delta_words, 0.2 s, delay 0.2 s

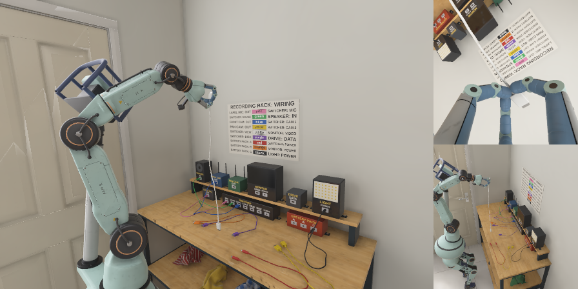R -18 -42 986, 62 41 67, -5 -83 55, 5, tips 0 2 132, 15 8 132, -12 6 131. Base. Camera 628, -1 15 99, 100 5 0

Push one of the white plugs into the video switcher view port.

R right 19 down 3 near 37 close 5t500504497i493496496m505498497 B500500500
